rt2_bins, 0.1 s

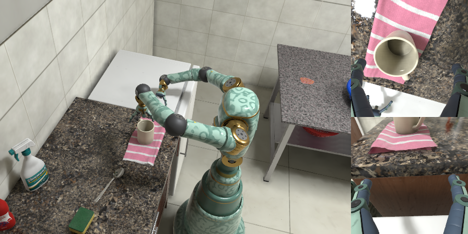R 424 -240 18, 9 96 -25, 100 -9 0, 83, tips 0 -49 96, 0 49 97. L 456 41 162, 2 5 -100, 97 26 3, 83, tips 0 54 94, 0 -53 94. Camera 244 1112 1272, 4 -71 -70, -99 -13 8

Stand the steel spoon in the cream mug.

0 128 128 128 128 128 128 1 128 128 128 128 128 128 134 145 123 133 128 118 0 128 128 128 128 128 128
